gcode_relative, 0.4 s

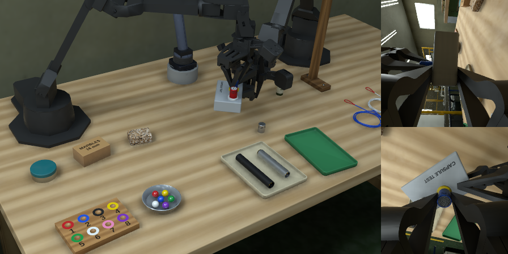R 335 -52 936, -1 2 -100, -39 92 2, 20. L 311 -24 898, 45 -89 -2, -2 2 -100, 32. Camera 1269 -829 1597, -69 47 -55, 54 84 4

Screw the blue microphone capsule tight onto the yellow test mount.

T1 G91 G1 X0.0 Y0.0 Z0.0 A-0.1 B0.0 C-3.4 S34.4
T2 G91 G1 X0.0 Y0.0 Z0.0 A0.0 B0.0 C0.0 S27.2
